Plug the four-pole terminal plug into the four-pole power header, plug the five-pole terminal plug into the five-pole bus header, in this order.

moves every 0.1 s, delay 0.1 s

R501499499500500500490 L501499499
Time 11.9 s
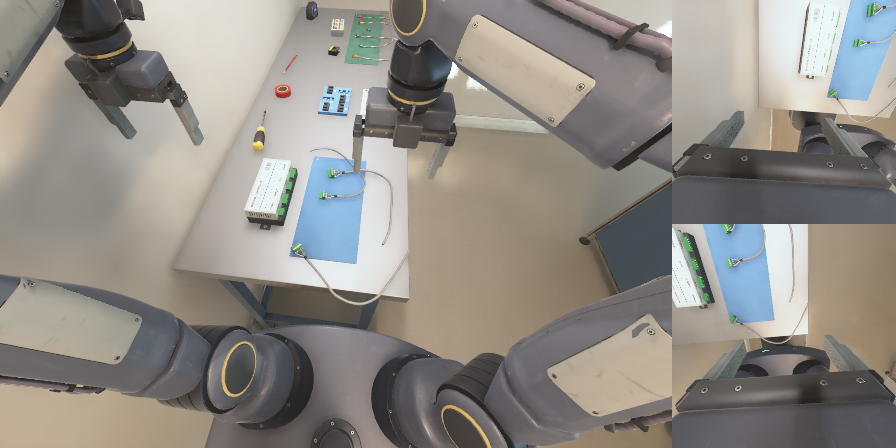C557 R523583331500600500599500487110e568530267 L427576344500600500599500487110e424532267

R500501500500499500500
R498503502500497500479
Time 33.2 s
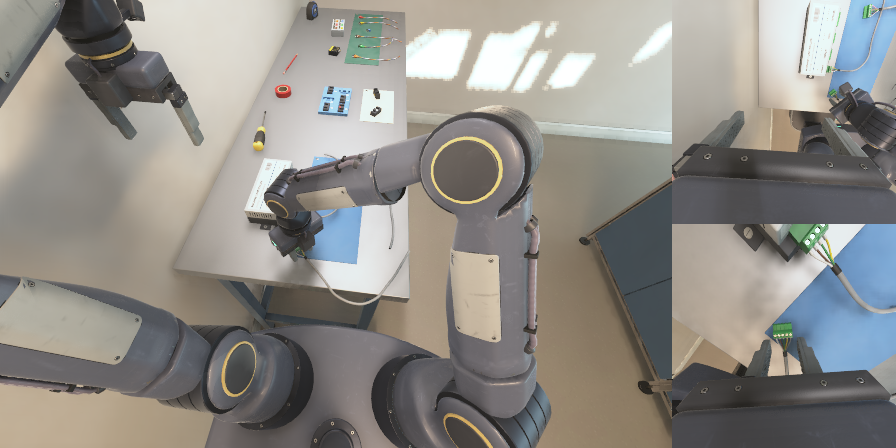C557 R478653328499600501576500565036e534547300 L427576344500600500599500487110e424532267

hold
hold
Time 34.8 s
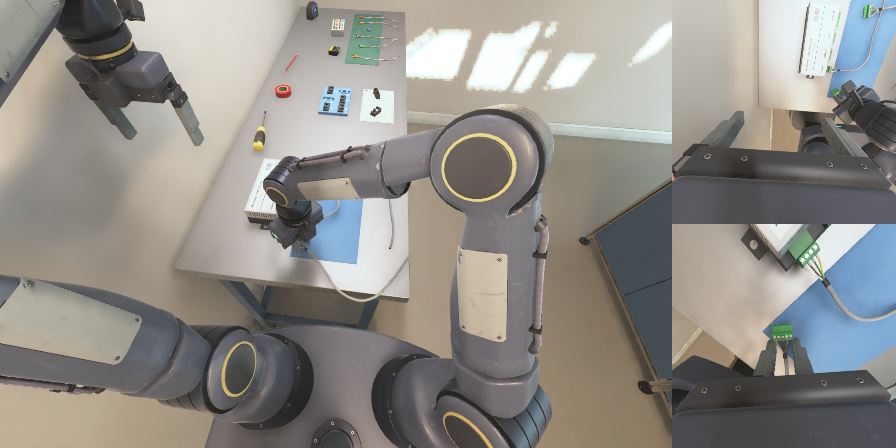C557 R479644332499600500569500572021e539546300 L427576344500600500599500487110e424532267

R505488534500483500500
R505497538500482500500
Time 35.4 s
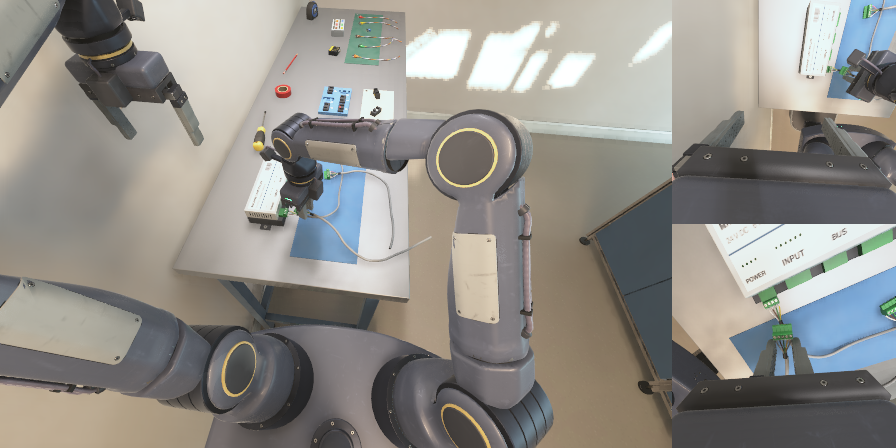C557 R481641355499600500538500593021e540556311 L427576344500600500599500487110e424532267

R504503540500483499500
R503505537500485499500
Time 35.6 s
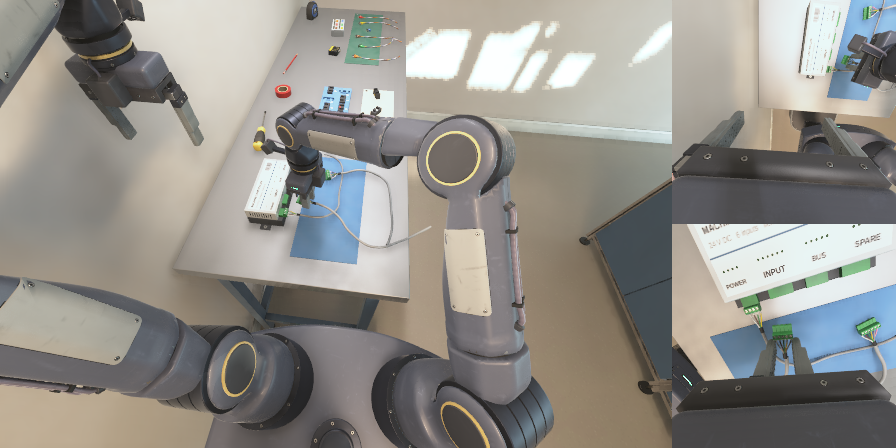C557 R482642364500600500526501597021e538562315 L427576344500600500599500487110e424532267

R498508526501490500500
R494510517501495501500
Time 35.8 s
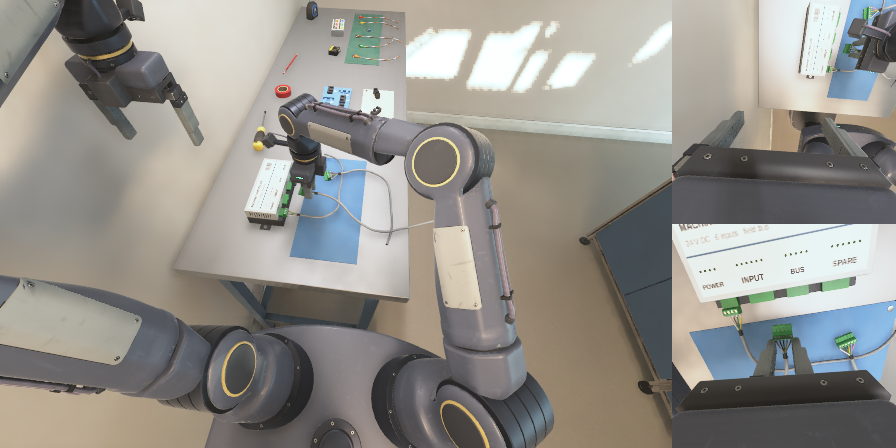C557 R482644372500600499515501599021e536567318 L427577344500600500599500487110e424532267

R492508509
R492505504
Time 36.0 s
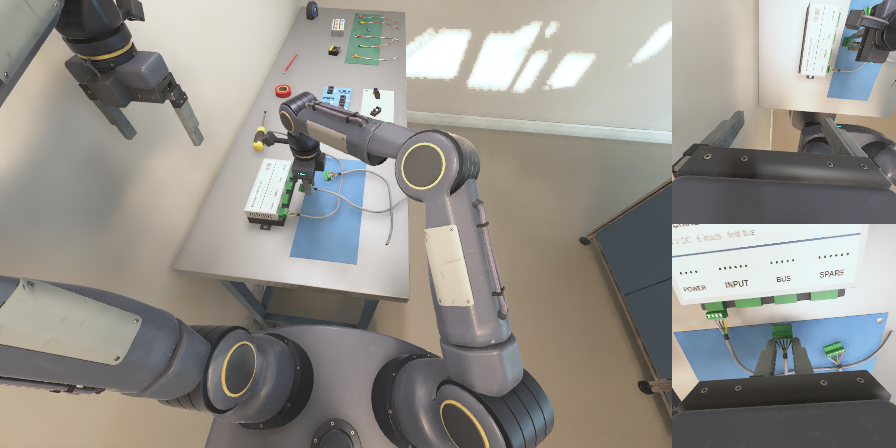C557 R481645375500600499514501599021e533571319 L427576344500600500599500487110e424532267

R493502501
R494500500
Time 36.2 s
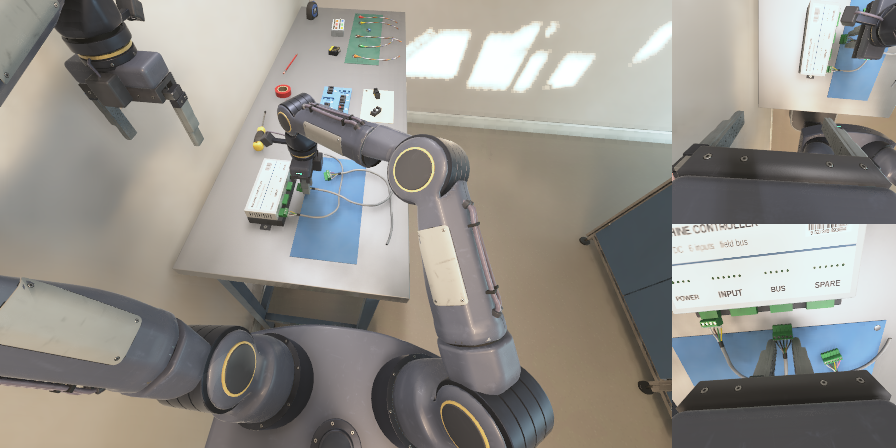C557 R479646375500600499514501599021e532572320 L427576344500600500599500487110e424532267

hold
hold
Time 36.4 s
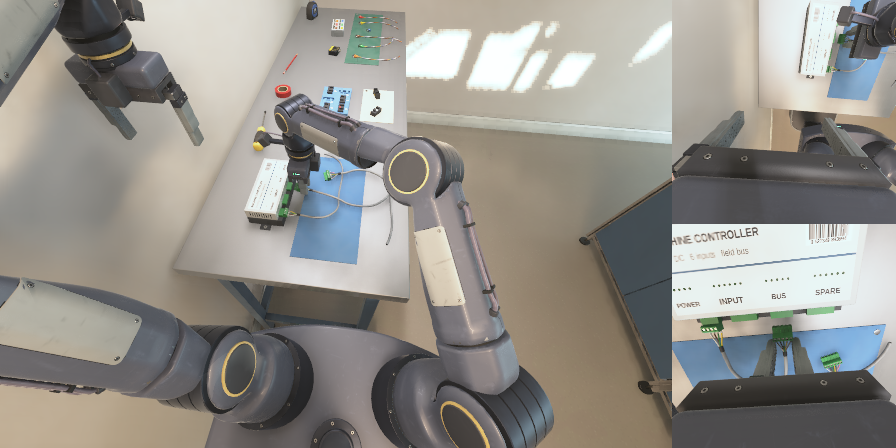C557 R478646376500600500514500599021e531572320 L427576344500600500599500487110e424532267

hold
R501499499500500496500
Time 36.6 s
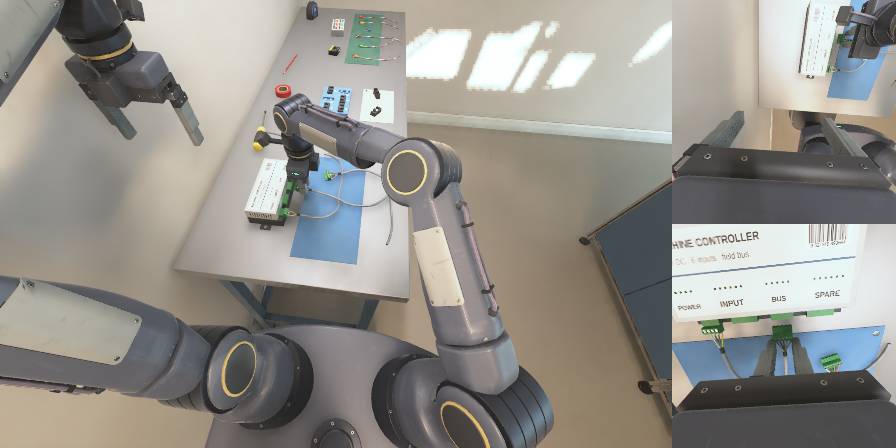C557 R478646376500600500514500599021e531572320 L427576344500600500599500487110e424532267

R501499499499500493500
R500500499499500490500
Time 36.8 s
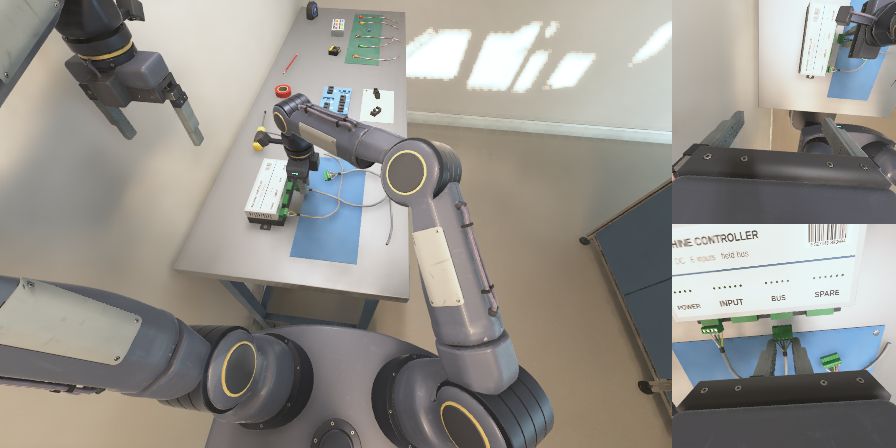C557 R478646376503600499514500599021e528574320 L427576344500600500599500487110e424532267

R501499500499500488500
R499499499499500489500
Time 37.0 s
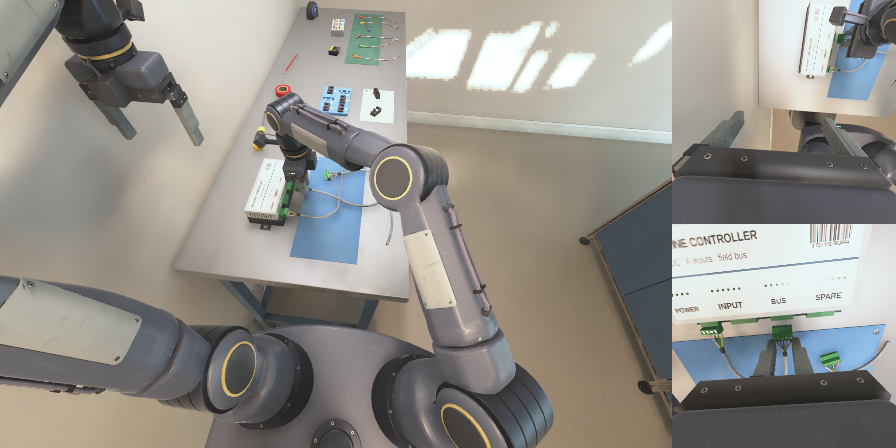C557 R478646376511599498514500599021e522577319 L427576344500600500599500487110e424532267

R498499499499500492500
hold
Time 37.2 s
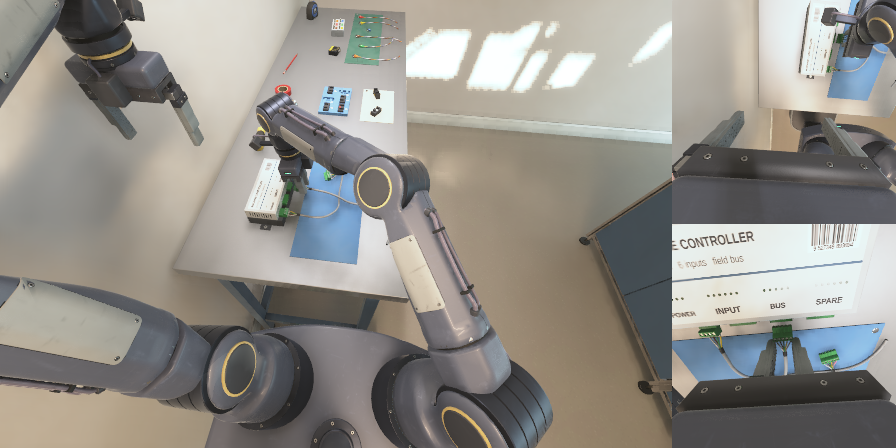C557 R477646376519598497514500599021e518581319 L427576344500600500599500487110e424532267

hold
hold
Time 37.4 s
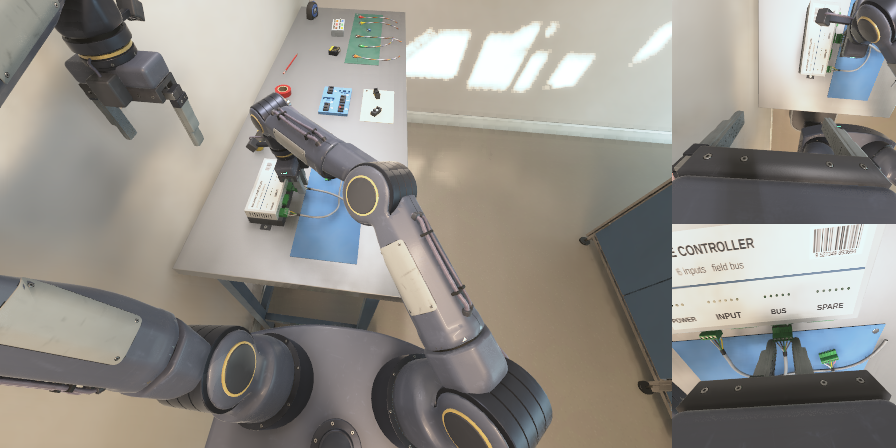C557 R477646376520598497514500599021e517582318 L427576344500600500599500487110e424532267

R501499499
hold
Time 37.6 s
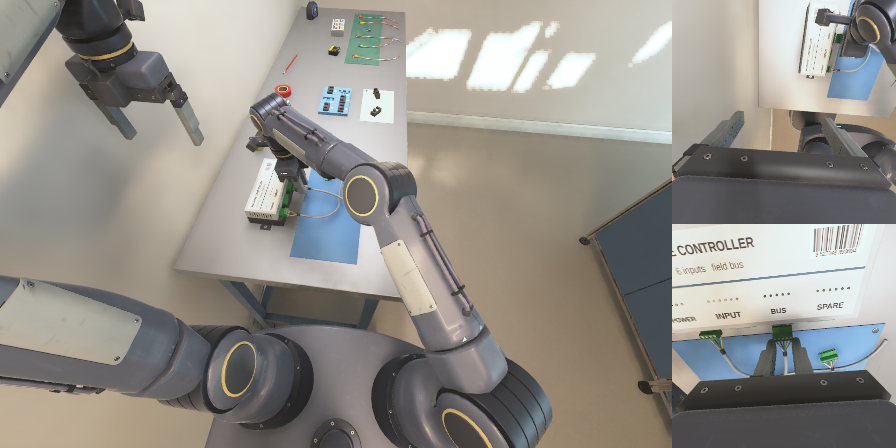C557 R477646376520598497514500599021e517582319 L427576344500600500599500487110e424532267

R500498499
R499498499
R498499499
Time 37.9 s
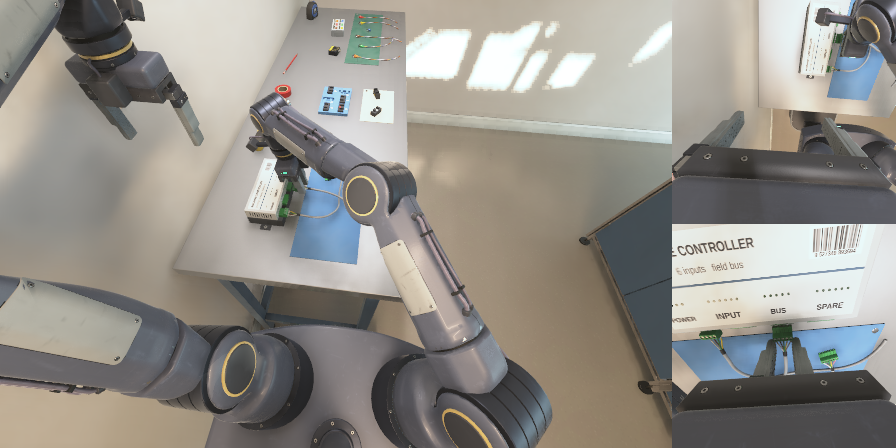C557 R477646376520598497514500599021e516582318 L427576344500600500599500487110e424532267

R498500499
R498499499
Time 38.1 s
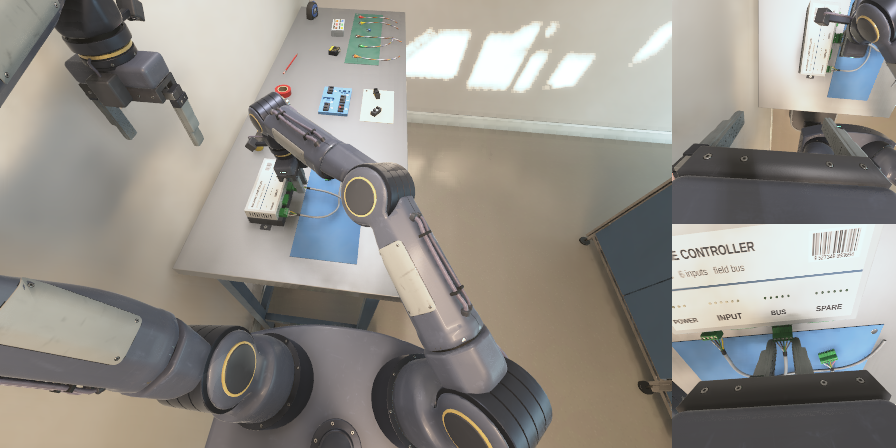C557 R476646376520598497514500599021e516583318 L427576344500600500599500487110e424532267

R498498499
R497499499
